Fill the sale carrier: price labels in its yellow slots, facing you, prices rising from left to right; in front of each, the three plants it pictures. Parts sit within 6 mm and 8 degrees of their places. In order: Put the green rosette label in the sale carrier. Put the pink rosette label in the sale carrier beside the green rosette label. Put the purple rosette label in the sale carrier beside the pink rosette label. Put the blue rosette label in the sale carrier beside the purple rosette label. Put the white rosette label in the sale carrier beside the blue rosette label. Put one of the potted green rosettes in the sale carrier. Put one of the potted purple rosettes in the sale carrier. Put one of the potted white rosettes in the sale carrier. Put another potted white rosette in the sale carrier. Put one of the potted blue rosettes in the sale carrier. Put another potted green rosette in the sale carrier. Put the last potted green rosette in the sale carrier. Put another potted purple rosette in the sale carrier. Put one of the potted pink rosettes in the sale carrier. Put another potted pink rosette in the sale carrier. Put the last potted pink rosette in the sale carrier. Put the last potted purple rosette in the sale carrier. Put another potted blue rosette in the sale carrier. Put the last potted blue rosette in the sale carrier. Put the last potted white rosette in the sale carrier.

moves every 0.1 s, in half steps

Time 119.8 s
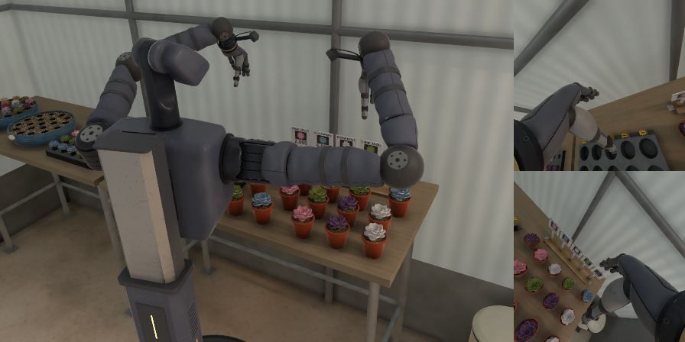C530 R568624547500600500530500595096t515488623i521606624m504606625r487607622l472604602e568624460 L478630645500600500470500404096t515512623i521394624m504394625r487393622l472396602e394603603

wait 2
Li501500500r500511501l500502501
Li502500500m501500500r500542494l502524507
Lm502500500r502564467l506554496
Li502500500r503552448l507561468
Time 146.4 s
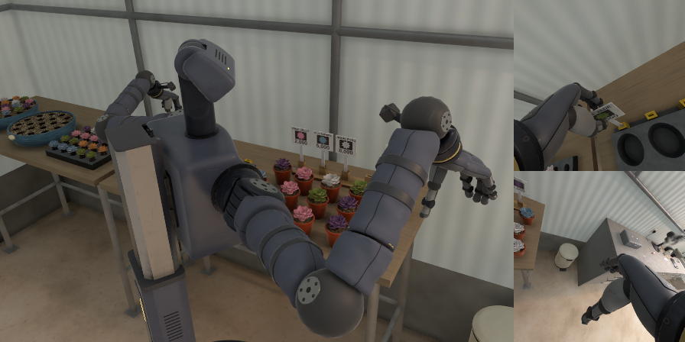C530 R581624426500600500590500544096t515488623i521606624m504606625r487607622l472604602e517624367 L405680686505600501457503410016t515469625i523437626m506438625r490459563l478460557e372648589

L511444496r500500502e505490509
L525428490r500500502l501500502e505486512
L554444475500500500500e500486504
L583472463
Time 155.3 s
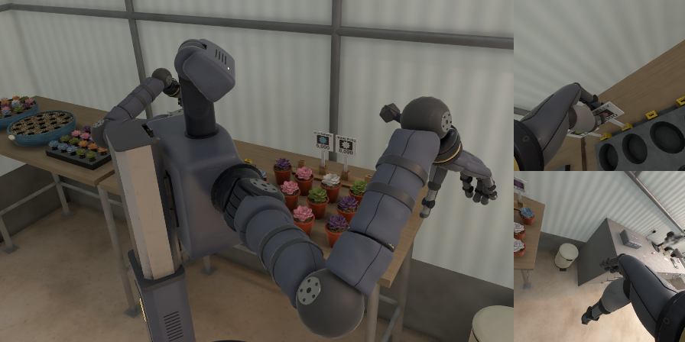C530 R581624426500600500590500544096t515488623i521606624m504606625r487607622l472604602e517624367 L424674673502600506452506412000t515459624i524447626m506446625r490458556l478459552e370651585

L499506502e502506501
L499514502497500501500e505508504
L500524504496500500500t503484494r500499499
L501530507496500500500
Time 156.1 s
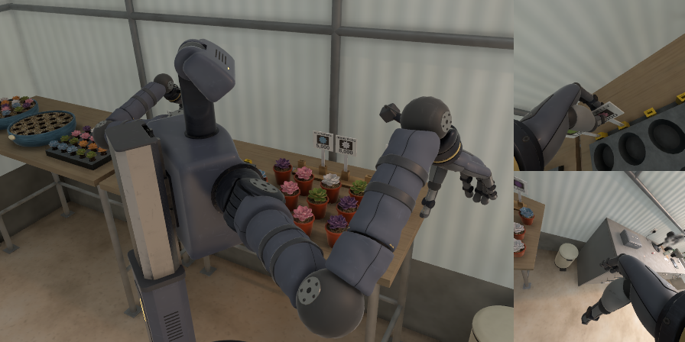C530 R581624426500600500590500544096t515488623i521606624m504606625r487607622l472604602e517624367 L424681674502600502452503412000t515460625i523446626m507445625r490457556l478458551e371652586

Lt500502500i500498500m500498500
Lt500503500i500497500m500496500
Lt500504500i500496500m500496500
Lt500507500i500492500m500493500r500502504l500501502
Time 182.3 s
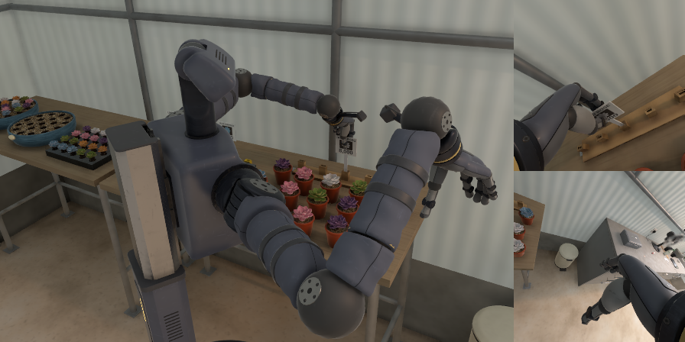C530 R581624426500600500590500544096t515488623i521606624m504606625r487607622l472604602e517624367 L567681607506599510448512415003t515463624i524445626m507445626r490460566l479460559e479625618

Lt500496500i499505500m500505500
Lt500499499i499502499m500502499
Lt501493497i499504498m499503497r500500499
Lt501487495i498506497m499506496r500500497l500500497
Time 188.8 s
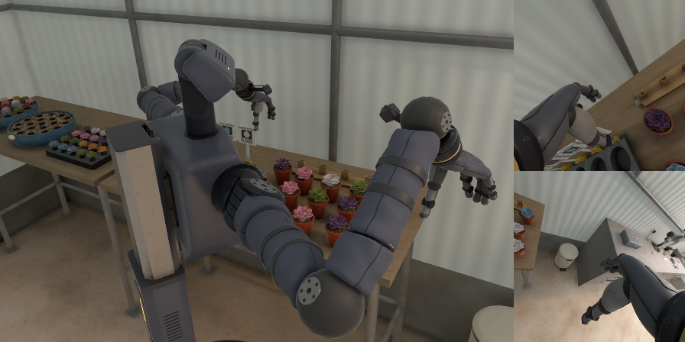C530 R581624426500600500590500544096t515488623i521606624m504606625r487607622l472604602e517624367 L499667628503600505443505418083t515502624i524404625m506404625r490460566l478461559e402636618

L594500448505520504500
L593498447506522505500
L593498447506524505500e601460525
L593500447506524505500e601458516
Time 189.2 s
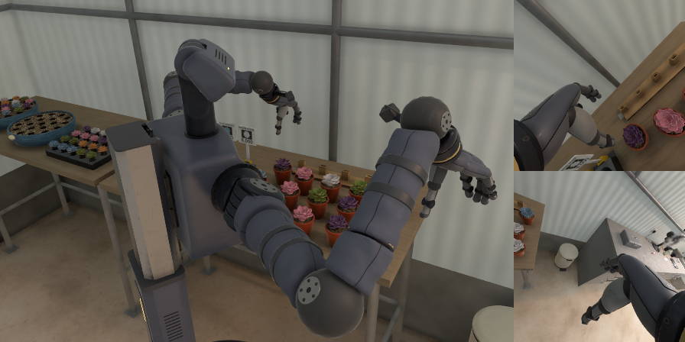C530 R581624426500600500590500544096t515488623i521606624m504606625r487607622l472604602e517624367 L520667617499600509429506430083t515502624i524404625m506404625r490460566l478461559e424627626

L593500447506524505500
L593500447506526505500
L593502447506528505500
L593502447507526504500e598476486
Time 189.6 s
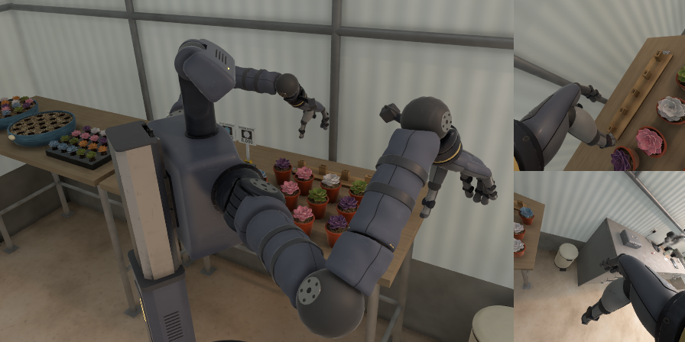C530 R581624426500600500590500544096t515488623i521606624m504606625r487607622l472604602e517624367 L540667605497599515416505446083t515502624i524404625m506404625r490460566l478461559e448620626

L593504447507526504500e597478479
L592506449508526506500e595482473
L593508447506526505500
L591510446506526505500
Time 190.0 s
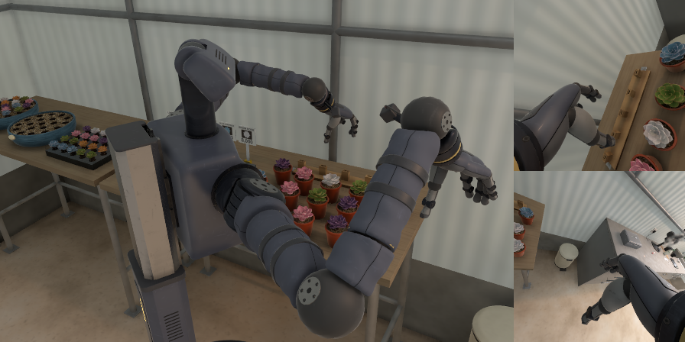C530 R581624426500600500590500544096t515488623i521606624m504606625r487607622l472604602e517624367 L561669593495598521407503464083t515502624i524404625m506404625r490460566l478461559e470616620

L590516448506524505500
L591520451505522503500
L589526450505520503500e577510451
L584534452505520503500e575514447
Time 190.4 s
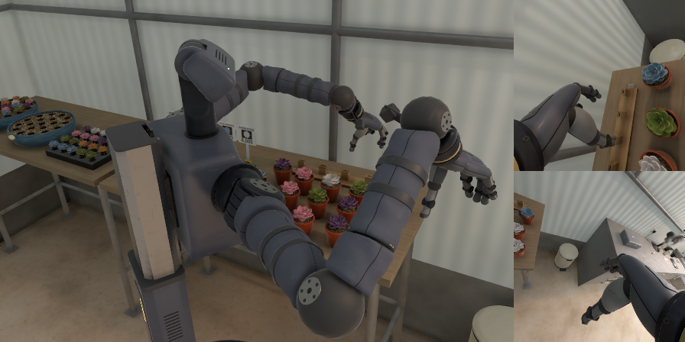C530 R581624426500600500590500544096t515488623i521606624m504606625r487607622l472604602e517624367 L581674582495596526402501480083t515502624i524404625m506404625r490460566l478461559e489617610

L573548460504514502500e560524454
L557558470502510501500
L532552484
L511536496
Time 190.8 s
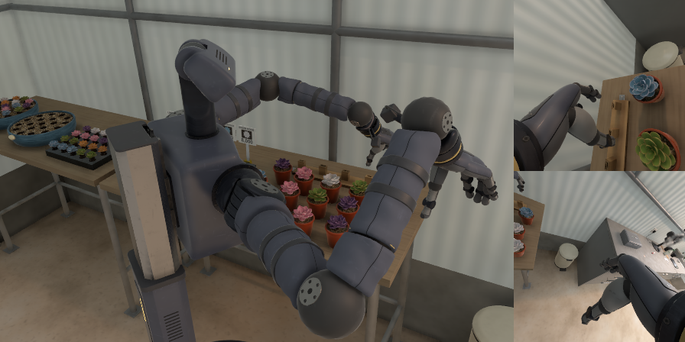C530 R581624426500600500590500544096t515488623i521606624m504606625r487607622l472604602e517624367 L592685576496596528401499487083t515502624i524404625m506404625r490460566l478461559e500624601

L500518500
hold
hold
hold
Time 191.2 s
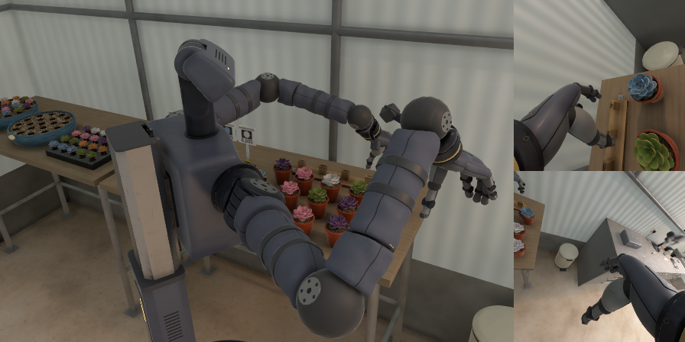C530 R581624426500600500590500544096t515488623i521606624m504606625r487607622l472604602e517624367 L592686576496596527401500486083t515502624i524404625m506404625r490460566l478461559e501625601

B499500500
L499500502 B490500500
B476500499
B462500493
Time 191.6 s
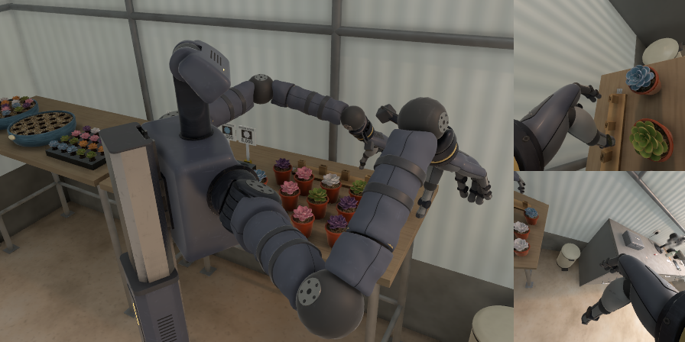C530 R577625426499600500589501546096t515488623i521606624m504606625r487607622l472604602e516624366 L585687577495596527401499484083t515502624i524404625m506404625r490460566l478461559e494625599

B456501488
B460501488
B472502490
B488502491
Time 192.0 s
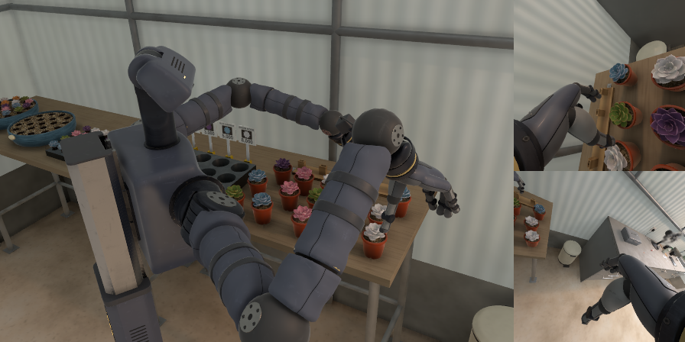C530 R560624415501600500590499544096t515488623i521606624m504606625r487607622l472604602e499624357 L570685566497596528401501486083t515502624i524404625m506404625r490460566l478461559e480625591

hold
hold
hold
hold
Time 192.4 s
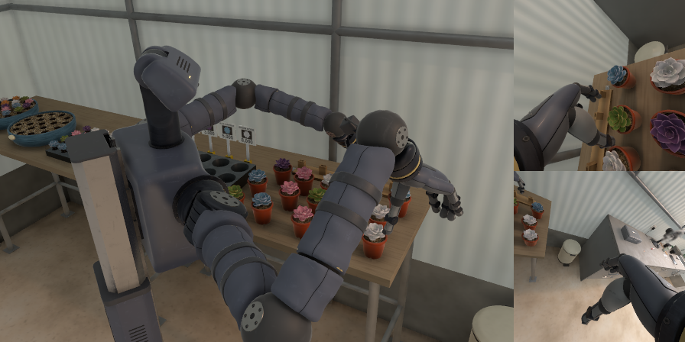C530 R561624415500600500590500544096t515488623i521606624m504606625r487607622l472604602e497624356 L573686566496596527401500487083t515502624i524404625m506404625r490460566l478461559e481625590

hold
hold
hold
hold
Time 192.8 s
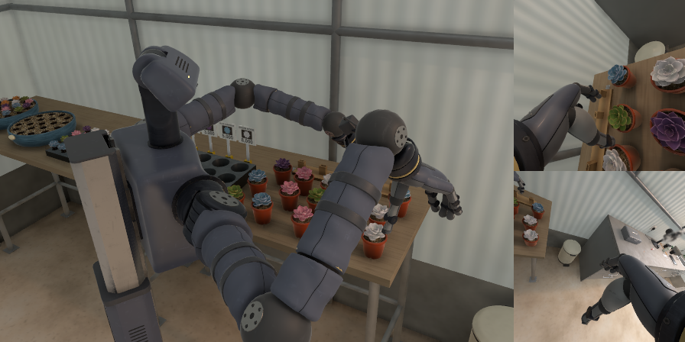C530 R561624416500600500590500544096t515488623i521606624m504606625r487607622l472604602e498624357 L572686566496596527401500486083t515502624i524404625m506404625r490460566l478461559e481625591

hold
L496510500 B500500500
L495524502
L497532501
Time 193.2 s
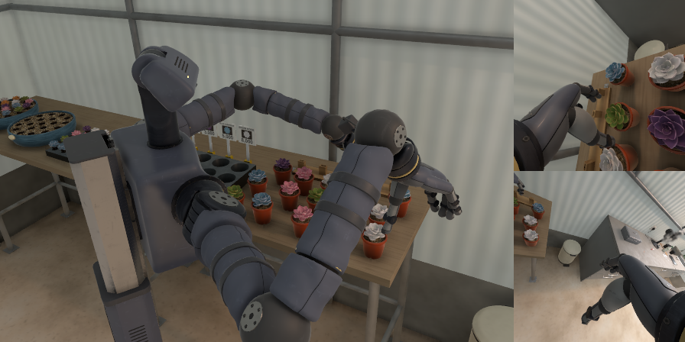C530 R561624416500600500590500544096t515488623i521606624m504606625r487607622l472604602e498624357 L571690566496596527401500486083t515502624i524404625m506404625r490460566l478461559e481626591

L500528500
L500516500
hold
hold
hold
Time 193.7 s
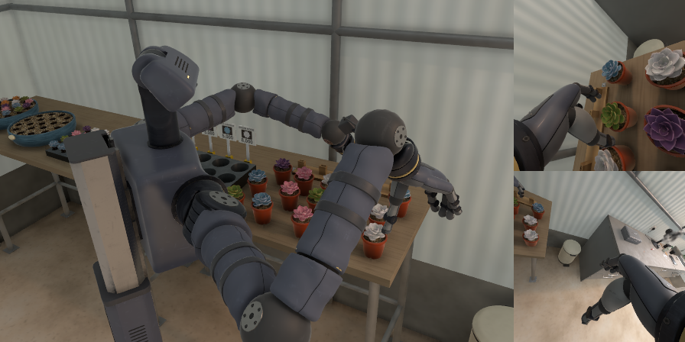C530 R561624416500600500590500544096t515488623i521606624m504606625r487607622l472604602e498624357 L571693566496596527401500486083t515502624i524404625m506404625r490460566l478461559e481629591

L500512500
L500526500
L500542500
L500552500500498500500t500496500i500504500m500504500
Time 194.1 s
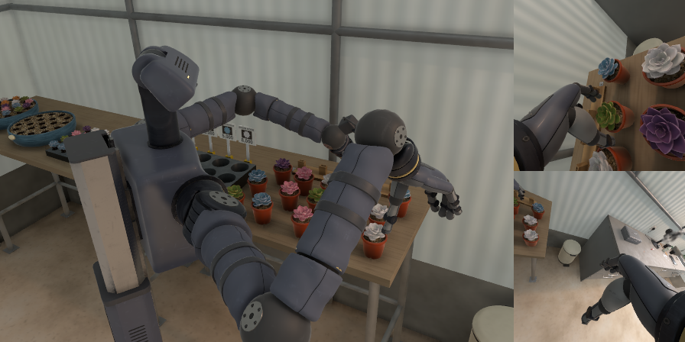C530 R561624416500600500590500544096t515488623i521606624m504606625r487607622l472604602e498624357 L571698566496596527401500486083t515502624i524404625m506404625r490460566l478461559e482632591

L502546501t500495500i500505500m500505500e505518494
L500530500t500495500m500505500
L500514500t500495500i500505500m500505500
Lt500495500i500505500m500505500
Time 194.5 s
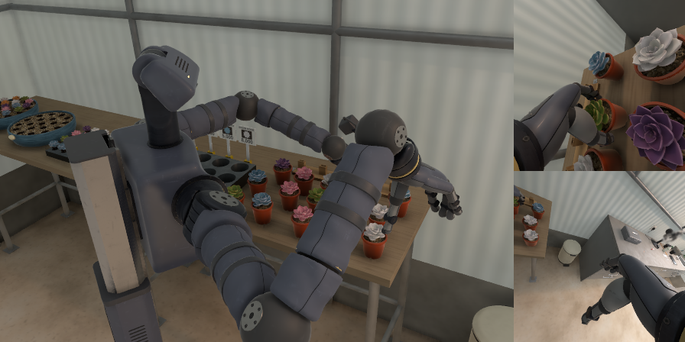C530 R561624416500600500590500544096t515488623i521606624m504606625r487607622l472604602e498624357 L572705566496596528401500486072t515497624i524409625m506410625r490460566l478461559e483635589

Lt500495500i500505500m500505500
Lt500495500i500505500m500505500
L500502500t500501500i500505500m500500499
Lt500498500i500501500m500501500
Lt500492500i500502500m500503500r500500499l501500499
Lt500486500i499503500m500506500r500500497l501500497
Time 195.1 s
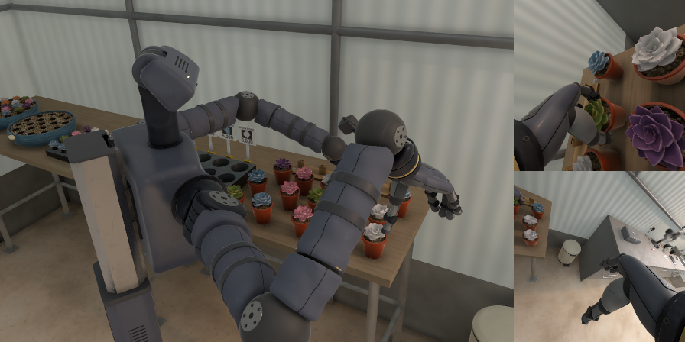C530 R561624416500600500590500544096t515488623i521606624m504606625r487607622l472604602e498624357 L572706566496596527401500485066t515494624i524415625m506413625r490460566l479461559e483635589

Lt501485500i499505500m500506499
Lt501485500i499507500m500508499r500500497
L500498500t501486499r500500497l501499497
L500484500
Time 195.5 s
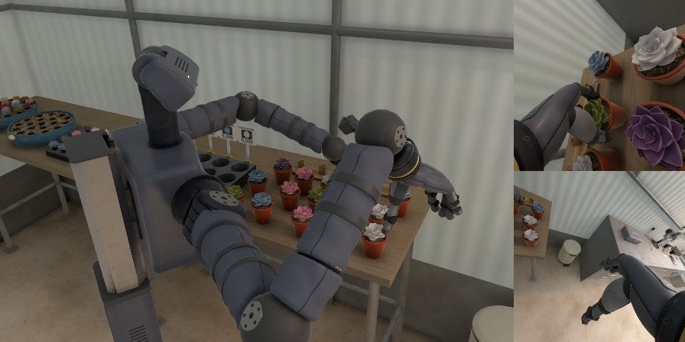C530 R561624416500600500590500544096t515488623i521606624m504606625r487607622l472604602e498624357 L572706566496596527401500485063t515492625i524415625m506413625r490460562l479461555e483635589

L498466499r500500497
L498436499r500500497l500500498
L496410503
L484400510r500499497l500500498e475444519
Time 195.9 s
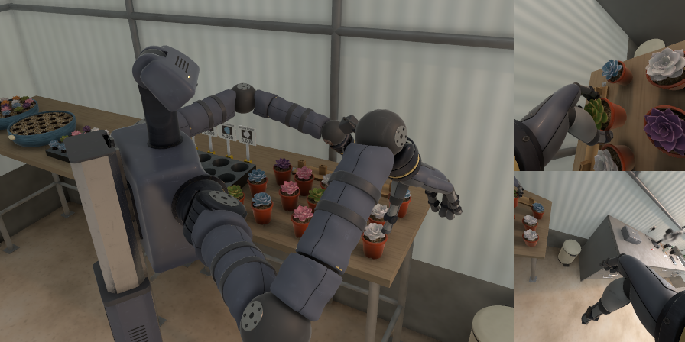C530 R561624416500600500590500544096t515488623i521606624m504606625r487607622l472604602e498624357 L571690567496596527401500485063t516492624i524415625m506413625r490460559l479460553e481629591

L466404519500502500500e464442527
L443426535500504500500e442458545
L424452547t500487500i500507500r500499499l500499499e426474555
L413476555499504502500e414484558
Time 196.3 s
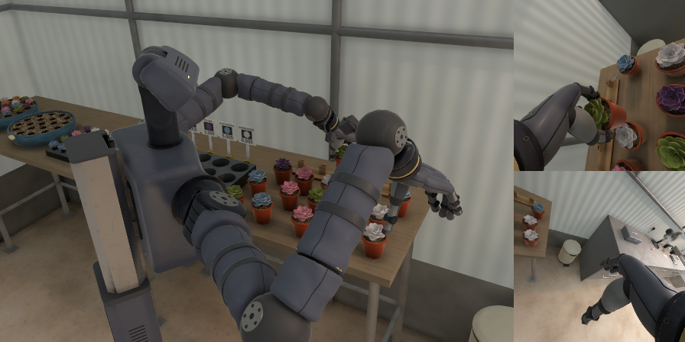C530 R561624416500600500590500544096t515488623i521606624m504606625r487607622l472604602e498624357 L557676575497596528401501488063t516492624i524415625m506414625r490458557l479460551e469619600

L408492555499506502500
L407500555500506500500r499499499l500499500
L406500556500506500500
L408500557499506502500
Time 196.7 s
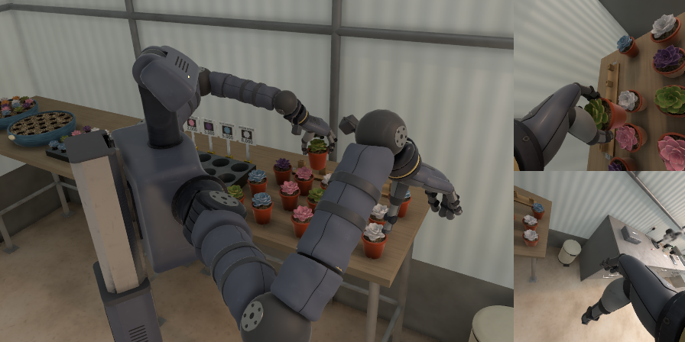C530 R561624416500600500590500544096t515488623i521606624m504606625r487607622l472604602e498624357 L537676588499596528400501493063t516493625i524415625m506414625r490458556l478458551e446621612

L408500555499508502500e388510528
L407500555499508502500e384510519
L407498555499506502500
L408498555500506500500
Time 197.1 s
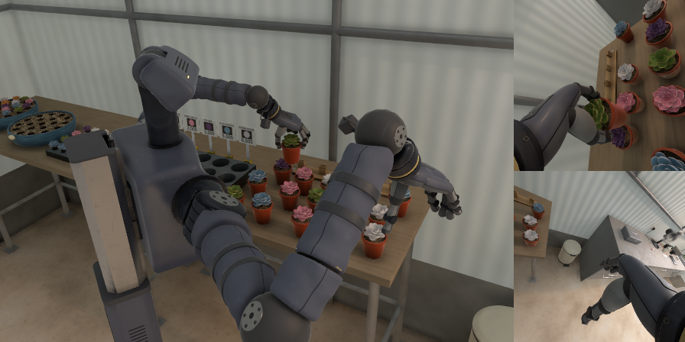C530 R561624416500600500590500544096t515488623i521606624m504606625r487607622l472604602e498624357 L516676600500596527400501498063t516493625i524415625m506414625r490457556l478458551e420624617

L408500555500508500500
L408500557501508503500
L408498555501508503500
L407498555500508500500
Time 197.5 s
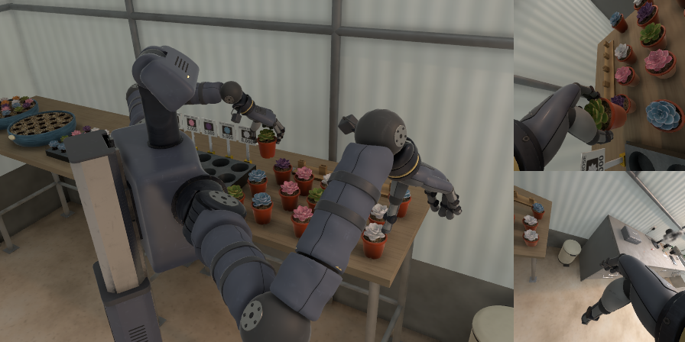C530 R561624416500600500590500544096t515488623i521606624m504606625r487607622l472604602e498624357 L495676613502596528400500505063t516493625i524415625m506414625r490457556l478458551e395632613

L408500555500508500500
L408500555499508502500
L408500557499508502500e427540453
L408500557502508501500e434540452
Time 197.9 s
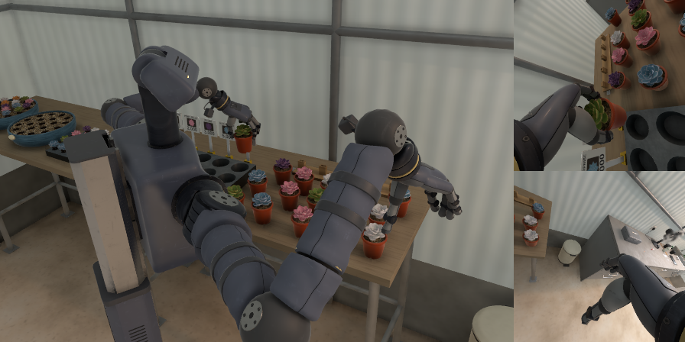C530 R561624416500600500590500544096t515488623i521606624m504606625r487607622l472604602e498624357 L475676625504596527401501511063t516493625i524415625m506414625r490457556l478458551e375640603

L408500555502508501500e445534453
Re498500499 L407500555499506502500
L408498555499508502500
L408498555501508503500
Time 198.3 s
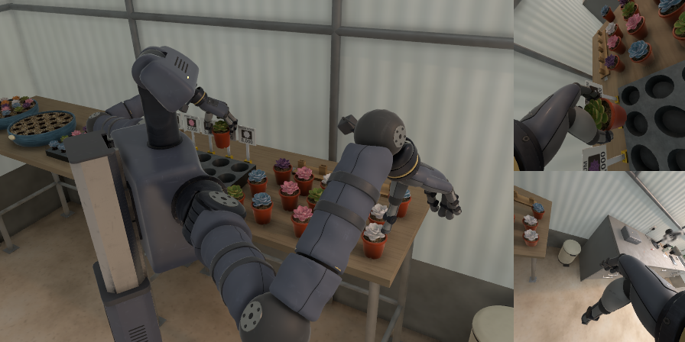C530 R561624416500600500590500544096t515488623i521606624m504606625r487607622l472604602e498624357 L454676638505596527401500517063t516493625i524415625m506414625r490457556l478458551e364648594

L408498555502508501500
L407500555500508500500
L407500555499506502500
L408500555501506503500
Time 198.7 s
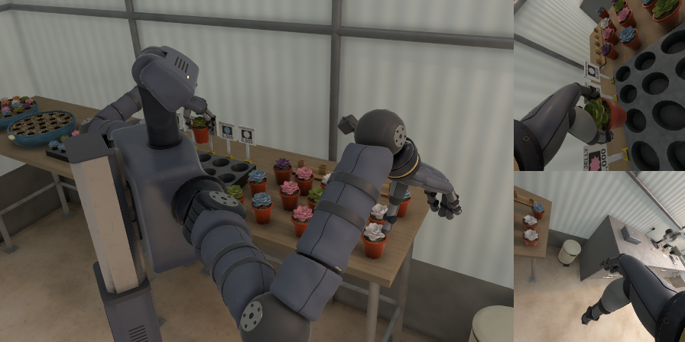C530 R561624416500600500590500544096t515488623i521606624m504606625r487607622l472604602e498624357 L433676650506596526402501522063t516493625i524415625m506414625r490457556l478458551e359650588

L410500556502506501500
L410498556500506500500e506504505
L408498555499506502500
L408500555501506503500
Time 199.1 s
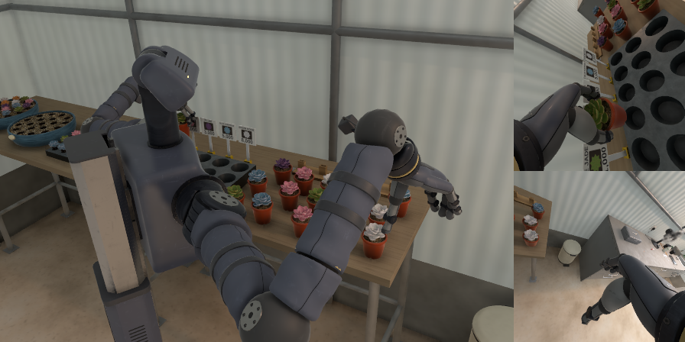C530 R561624416500600500590500544096t515488623i521606624m504606625r487607622l472604602e498624357 L413676663508596526404501527063t516493625i524415625m506414625r490457556l478458551e360650589

L411506554501506503500
L424528547
L440546537502502501500
L465546521
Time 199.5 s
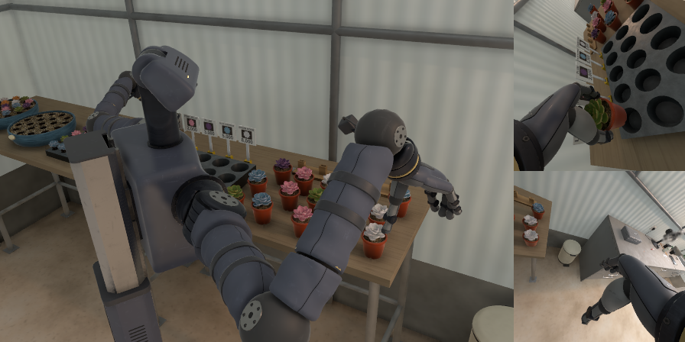C530 R561624416500600500590500544096t515488623i521606624m504606625r487607622l472604602e498624357 L397683672509596526404501529063t516493625i524415625m506414625r490457556l478458551e364647593

L489534508
L499518502
hold
hold
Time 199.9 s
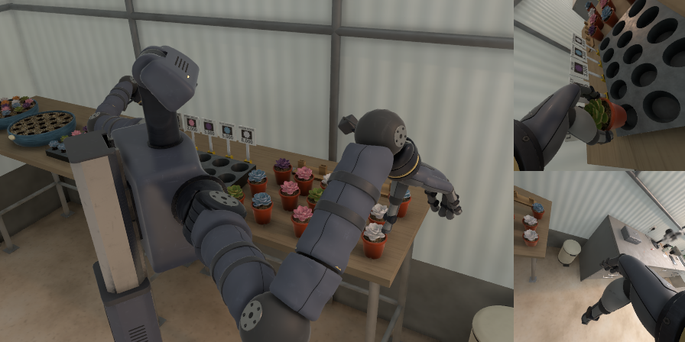C530 R561624416500600500590500544096t515488623i521606624m504606625r487607622l472604602e498624357 L397687673508596527404500529063t516493625i524415625m506414625r490457556l478458551e364648594

hold
L501508498t499486499
L501522498
L500542500
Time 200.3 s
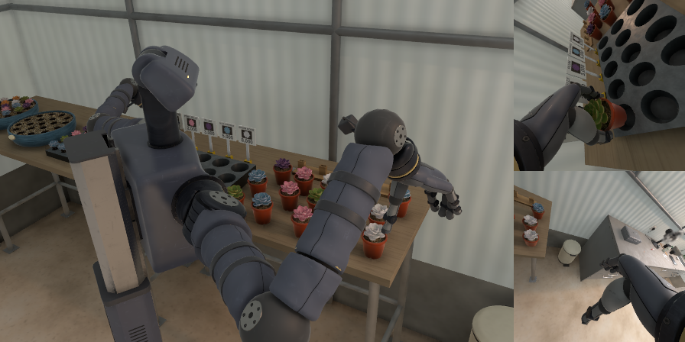C530 R561624416500600500590500544096t515488623i521606624m504606625r487607622l472604602e498624357 L397690672508596526404500529063t515493624i524415625m506414625r490457556l478458551e364648593

L500556500
L501560498
L501554498
L500536500
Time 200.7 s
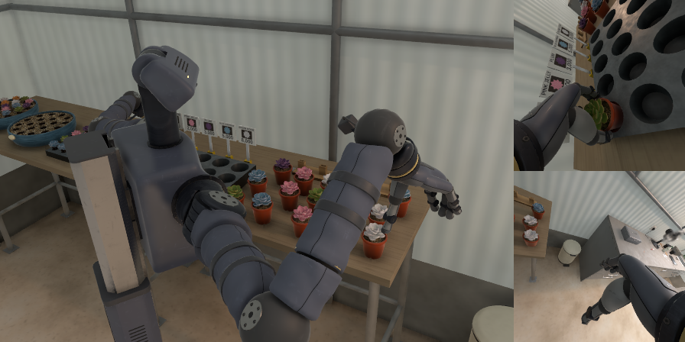C530 R561624416500600500590500544096t515488623i521606624m504606625r487607622l472604602e498624357 L397703672508596526404500529063t515493624i524415625m506414625r490457556l478458551e365652593

L498520499500500500500t501490500i499505500m500506499
L501508498t500497500i500502500m500502500
L500500500t500501500i500499500m500499500
Lt500502500i500497500m500498500
Lt500503500i500496500m500496500
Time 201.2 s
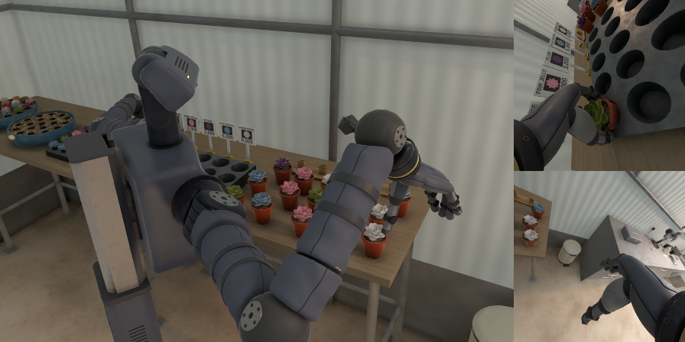C530 R561624416500600500590500544096t515488623i521606624m504606625r487607622l472604602e498624357 L397705673508596526404500529067t514495624i524414625m506412625r490457556l478458551e365652593

Lt500504500i500496500m500496500
Lt500507500i500492500m500493500r500501502l501502502
Lr500502506l501502506
Lr500500505l500501504
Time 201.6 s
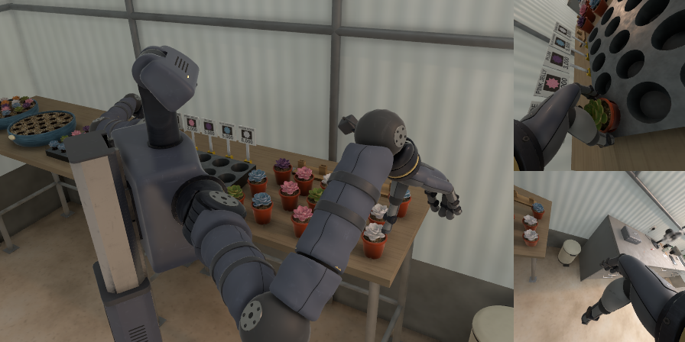C530 R561624416500600500590500544096t515488623i521606624m504606625r487607622l472604602e498624357 L397705673508596526404500529080t514501624i524406626m506406625r490459559l479460553e365652593

L500498500t501501500r500501503l500501503
L500484500r500500502l500500502
L501466498r500500502
L504440497r500500502l501500502
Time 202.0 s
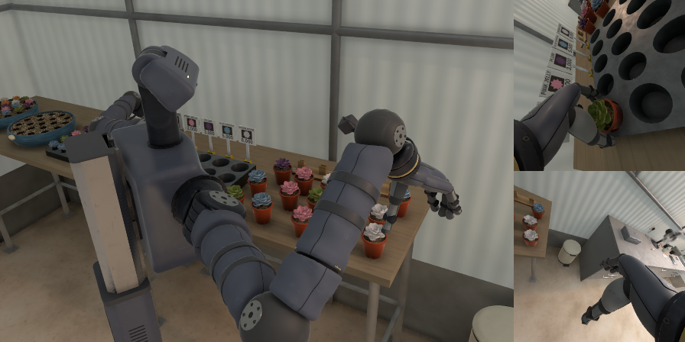C530 R561624416500600500590500544096t515488623i521606624m504606625r487607622l472604602e498624357 L397701672508596526404500529083t515502624i524405626m506405625r490459563l478461557e365651593

L512420490r500500502
L537430469r500500502l500500502e482500482
L563454448500498500500r500500502l500500502e475514470
L579476438500496500500e473516464
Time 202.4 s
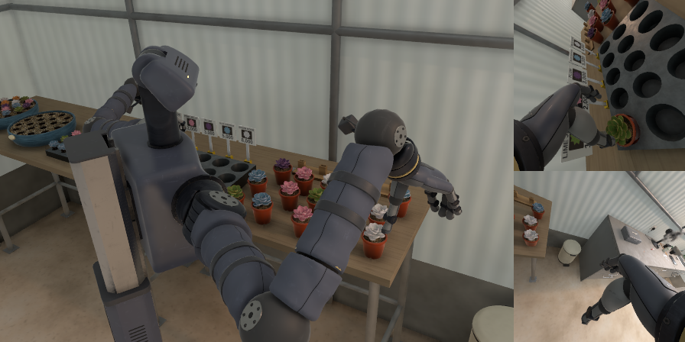C530 R561624416500600500590500544096t515488623i521606624m504606625r487607622l472604602e497623357 L405687666508596527404500529083t515502624i524405626m506405625r490459565l478461559e360651589

L583492434498494499500r500501501e477514469
L586500433498494499500e482512473
L586502433e487508480
L587502431500496500500e491504487
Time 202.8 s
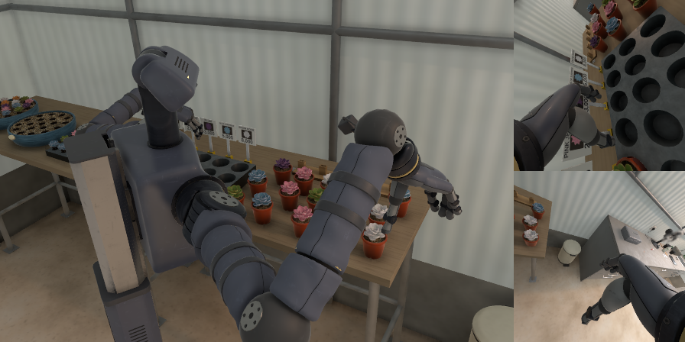C530 R561624416500600500590500544096t515488623i521606624m504606625r487607622l472604602e498624357 L424686651506596527403499525083t515502624i524405626m506405625r490460566l478461560e356653583

L587500431500494500500e495500493
L584500432499494497500e498496499
L586500433499496497500e505492509
L586500433498496499500e511490519
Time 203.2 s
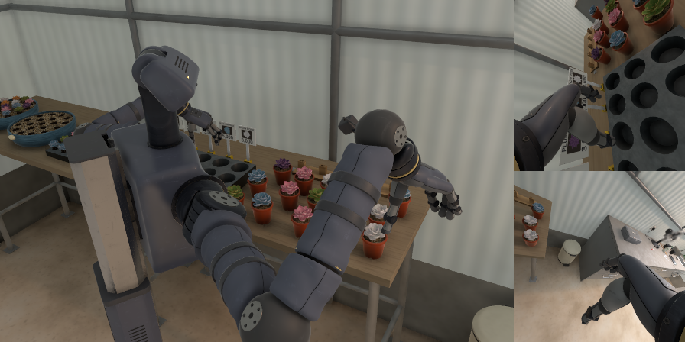C530 R561624416500600500590500544096t515488623i521606624m504606625r487607622l472604602e498624357 L443686636505596527402500521083t515502624i524405626m506405625r490460566l478461560e356652584

L586500433500494500500e515488525
L584500432501494498500
L584500432499494497500
L584500432498494499500
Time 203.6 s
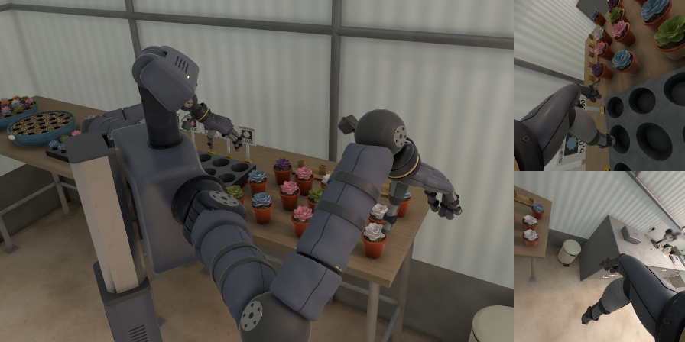C530 R561624416500600500590500544096t515488623i521606624m504606625r487607622l472604602e498624357 L462686621504596527401500516083t515502624i524405626m506405625r490460566l478461560e361647591

L586500433500494500500e552474557
L586500433500494500500
L586498433499494497500
L584500432498492499500
